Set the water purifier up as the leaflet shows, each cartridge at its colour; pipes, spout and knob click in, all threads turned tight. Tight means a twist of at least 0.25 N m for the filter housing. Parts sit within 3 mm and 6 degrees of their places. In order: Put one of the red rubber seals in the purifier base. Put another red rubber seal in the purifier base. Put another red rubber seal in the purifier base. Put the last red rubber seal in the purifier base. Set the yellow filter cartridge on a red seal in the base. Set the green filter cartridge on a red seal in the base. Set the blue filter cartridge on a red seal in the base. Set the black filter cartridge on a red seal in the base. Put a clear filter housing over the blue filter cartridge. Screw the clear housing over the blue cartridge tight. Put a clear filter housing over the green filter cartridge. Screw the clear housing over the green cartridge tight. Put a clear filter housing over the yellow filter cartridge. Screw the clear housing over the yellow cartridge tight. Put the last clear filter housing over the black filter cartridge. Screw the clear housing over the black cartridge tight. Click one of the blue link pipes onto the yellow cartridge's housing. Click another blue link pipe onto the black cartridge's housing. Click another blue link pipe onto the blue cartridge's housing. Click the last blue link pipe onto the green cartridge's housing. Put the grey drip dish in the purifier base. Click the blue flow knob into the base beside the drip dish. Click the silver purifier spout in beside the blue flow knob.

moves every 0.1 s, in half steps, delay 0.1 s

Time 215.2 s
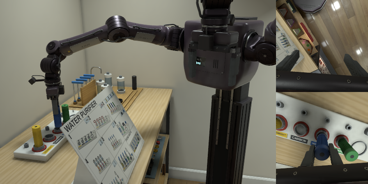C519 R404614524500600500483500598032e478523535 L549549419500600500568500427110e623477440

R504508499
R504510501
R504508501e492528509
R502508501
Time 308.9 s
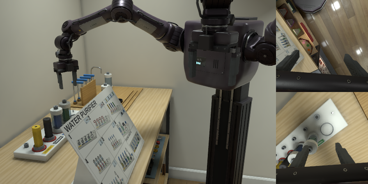C519 R411593562500600500568500574065e483502543 L549549419500600500568500427110e622477440

R523486581500464500500
R521486581500466500500
R520486580500466500500
R520486580500464500500e490498536
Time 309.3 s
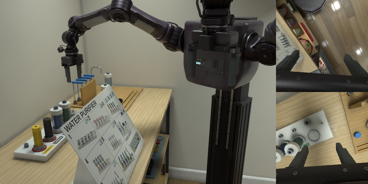C519 R415590580500600500545500589068e482502548 L549549419500600500568500427110e622477440

R520486580500464500500e491498538
R521486581500464500500e493494544
R521488581500464500500e494494548
R521488581502464499500e497492551
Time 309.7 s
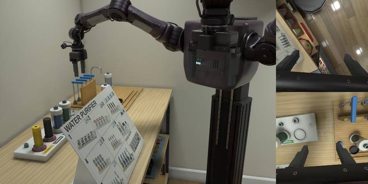C519 R419587598500600500519500598068e480501557 L548549419500600500568500427110e622477440

R520488580502464499500e497496551
R520490580500464500500e495504552
R520492580500464500500e498502555
R518494580500464500500e499506559
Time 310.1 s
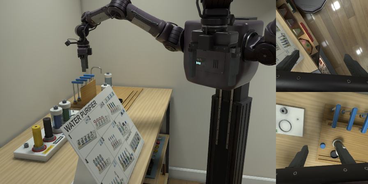C519 R423585616500600500491500600068e480500569 L549549419500600500568500427110e622477440

R520498580500464500500e499510559
R520500580500466500500e504510560
R519506574501468502500e503514558
R517514564501472502500
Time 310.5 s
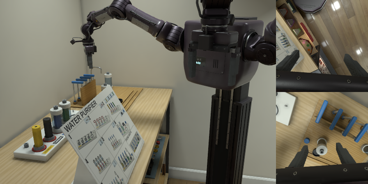C519 R427586634500600500465500594068e480502583 L548549419500600500568500427110e622478440

R514520546500480500500
R508522527500488500500
R505516511
hold
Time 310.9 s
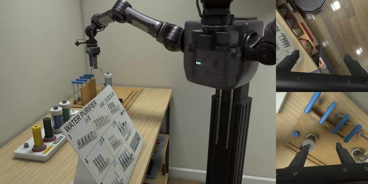C519 R429590642500600499453501588068e480506588 L549549419500600500568500427110e622478440

R504498499
hold
hold
B497498500
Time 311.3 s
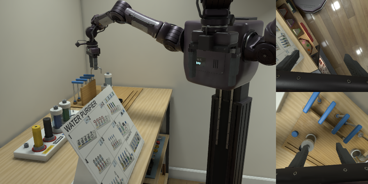C519 R429591643500600500453500588068e480506588 L549549419500600500568500427110e622478440

R502498499500498500500 B488491500
B475483500
B464475500
B456470499
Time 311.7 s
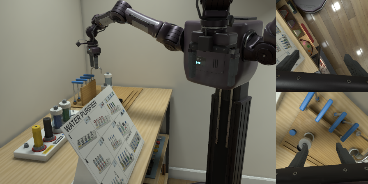C519 R430590650500600500452500588068e482507600 L550550426500600501568500427110e626477452

B454469499
B457471499
B464475500
B474482500
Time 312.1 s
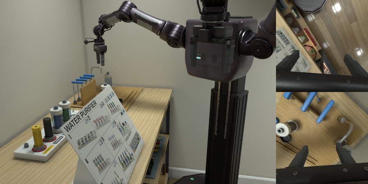C519 R437591676500600499452501588068e487506622 L556548452500600500568500426110e629478474

B487491500
hold
hold
hold
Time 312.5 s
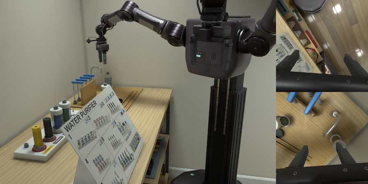C519 R438591681500600500452500588068e488506625 L557549457500600500568500426110e630478478

hold
hold
hold
hold
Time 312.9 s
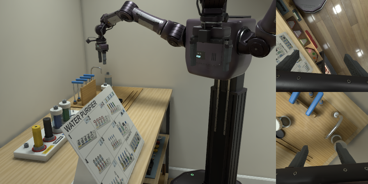C519 R438591681500600500452500588068e488507626 L557549457500600500568500426110e631478478

hold
hold
R503498501
R507504517500494500500
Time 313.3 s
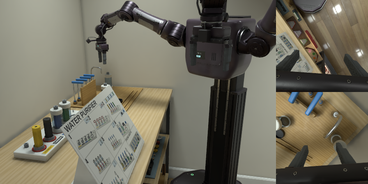C519 R438591681500600500452500588068e488506626 L557549456500600500568500426110e631478478

R511510534500488500500
R515518556500484500500e512518551
R517526570501478502500e516528566
R518536572501476502500e515546569
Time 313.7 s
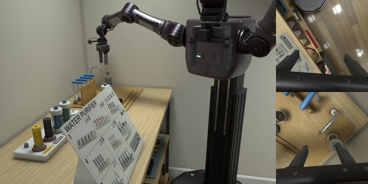C519 R439594690500600500444500583068e491511636 L557549457500600500568500426110e631478478

R516542566500478500500e518552566
R513544548500484500500e516548552
R509542531501490502500
R505532515503494501500
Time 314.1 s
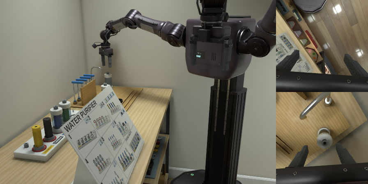C519 R442604703500600499432501573068e494521648 L557549457500600500568500426110e630478478

R503522503
R504510499
hold
hold
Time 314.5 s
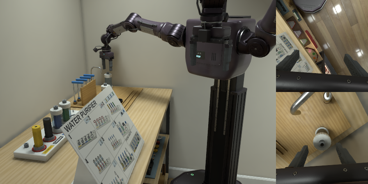C519 R442608704500600500431500572068e493523648 L557549456500600500568500426110e630478478

hold
hold
R503508501
R504520501
